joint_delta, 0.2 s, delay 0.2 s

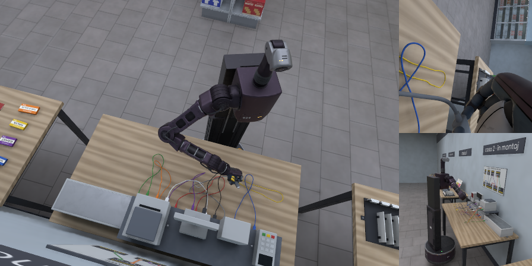R joints 10 54 -47 126 54 -33 -75, 371 -70 994, 68 21 -70, -29 96 0, 6, tips 16 24 92, 15 48 94, 5 37 53, -8 33 49, -18 33 44. Torso joints 841. Base. Camera 631 -369 2210, -42 10 -90, 11 99 6

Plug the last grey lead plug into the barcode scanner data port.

R508410587483357399670494t501523484i507473475m500500500r500500500l500500500
